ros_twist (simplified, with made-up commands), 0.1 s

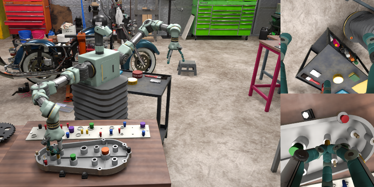R 352 -700 1085, 0 0 -100, -98 17 0, 0, tips 0 -8 147, 7 4 148, -6 4 147. L 413 435 1300, 0 0 -100, 0 -100 0, 142, tips 0 82 147, 71 -41 147, -71 -41 147. Base. Camera 1284 -1331 1909, -50 75 -42, 83 56 1

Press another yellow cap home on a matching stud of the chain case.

right_twist: {linear: {x: -0.002, y: 0.003, z: -0.055}, angular: {x: 0.00, y: 0.00, z: 0.00}}
right_gripper: {position: 0.000}
right_thumb: {thumb_x: 0.000, thumb_y: 0.011, thumb_z: -0.001}
right_index: {index_x: 0.000, index_y: 0.000, index_z: 0.000}
right_middle: {middle_x: 0.005, middle_y: -0.010, middle_z: -0.005}
left_twist: {linear: {x: -0.003, y: 0.005, z: 0.000}, angular: {x: 0.00, y: 0.00, z: 0.00}}
left_gripper: {position: 0.142}
left_thumb: {thumb_x: 0.000, thumb_y: 0.000, thumb_z: 0.000}
left_index: {index_x: 0.000, index_y: 0.000, index_z: 0.000}
left_middle: {middle_x: 0.000, middle_y: 0.000, middle_z: 0.000}
cmd_vel: {linear: {x: 0.000, y: 0.000}, angular: {z: 0.00}}
